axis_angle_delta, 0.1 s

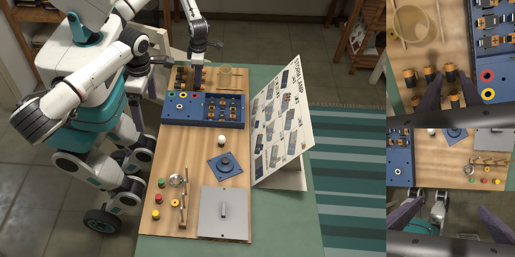R 316 -197 283, 0 0 -100, 0 -100 0, 128. L 404 211 63, 0 0 -100, 10 -100 0, 39. Base. Camera 604 -866 1049, -13 63 -77, 98 19 -2

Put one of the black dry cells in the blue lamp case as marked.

right position: 0.0 0.0 0.0
left position: 0.0 0.1 -0.8; rotation: 0.00 0.00 -1.00 0.5
base: 0.0 0.0 0.0
